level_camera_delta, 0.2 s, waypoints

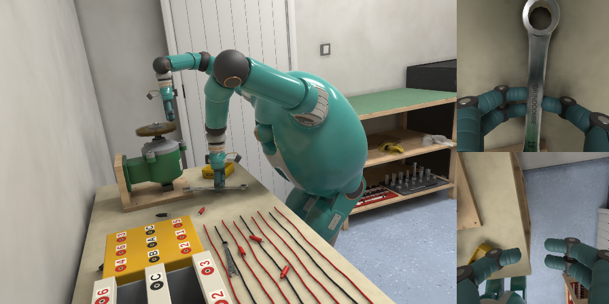R -280 266 1416, 0 100 1, -21 -1 98, 27, tips 0 -23 130, 12 22 131, -12 22 131. L -89 473 1092, -8 100 1, -5 0 -100, 14, tips 0 18 129, 12 -13 130, -12 -14 131. Base. Camera 1282, -3 29 96, 99 12 0

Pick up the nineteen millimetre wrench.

R500500500500500500501t500500500i500500500m500500500 L500491500500500500486t500492496i500507497m500508497
